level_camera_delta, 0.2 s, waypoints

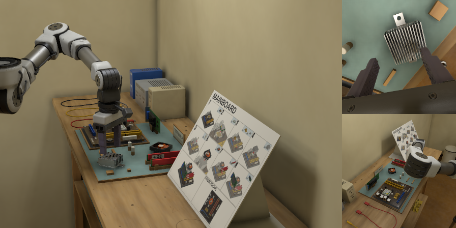R -193 663 1706, 0 100 1, -48 1 -88, 67. Camera 728, 0 31 95, 100 0 0

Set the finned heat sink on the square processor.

R502506481500489500500
